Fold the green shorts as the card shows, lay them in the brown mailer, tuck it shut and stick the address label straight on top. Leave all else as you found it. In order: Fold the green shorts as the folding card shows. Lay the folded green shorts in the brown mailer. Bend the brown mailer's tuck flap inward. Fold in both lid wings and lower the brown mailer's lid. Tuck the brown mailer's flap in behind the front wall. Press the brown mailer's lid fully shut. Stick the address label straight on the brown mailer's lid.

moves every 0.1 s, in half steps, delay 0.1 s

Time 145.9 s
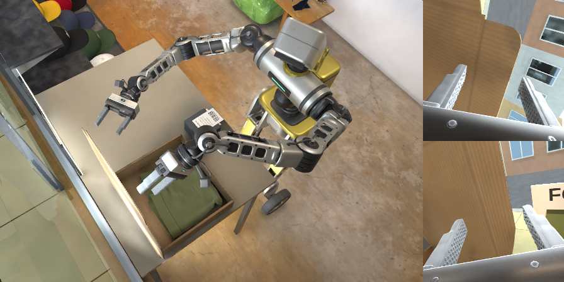C561 R424778411459500409409501541075e488790518 L469733337428547449462412472070e578726365

L481510487
L478510484
L478510484498498499500
L477510486
L477512486500500500496
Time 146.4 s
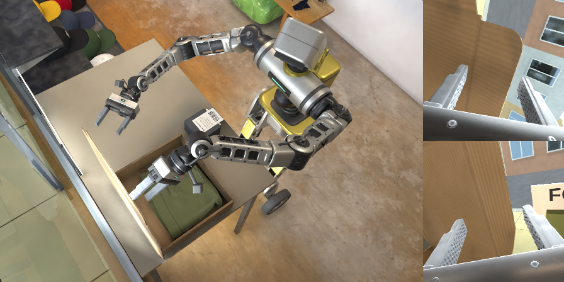C561 R424778410459500409409501541075e488790518 L464735333428547449462412473067e572729368

L478510484
L480510484
L484508490
L489506494
L495502496
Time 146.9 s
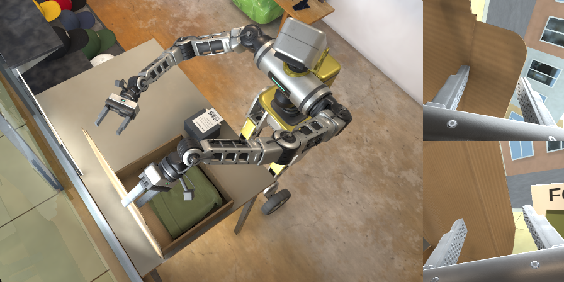C561 R424778411459500409409501541075e488790518 L458738329428547449461412472063e565733374

hold
hold
L501500498497500501491
L501498498497498501490
L501496498497498503500
